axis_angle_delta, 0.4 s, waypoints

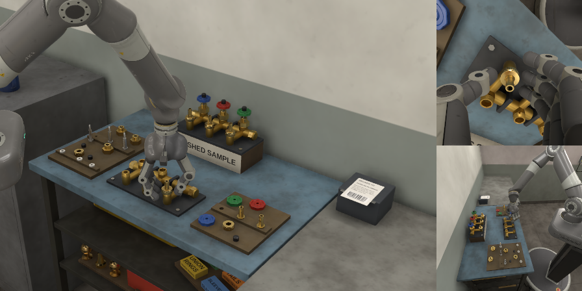R 521 40 61, 0 0 -100, -96 28 0, 36, tips 0 -31 176, 30 29 178, 0 29 178, -30 28 178. Base. Camera 324 -1283 917, 22 85 -48, 97 -24 2

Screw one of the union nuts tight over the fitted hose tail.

position: 0.0 0.1 0.0; rotation: -0.65 -0.27 -0.71 0.3; gripper: 3.0; thumb: 0.0 0.5 0.0; index: 0.0 -0.5 0.0; middle: 0.0 -0.4 0.0; ring: 0.0 -0.5 0.0
base: 0.0 0.0 0.0
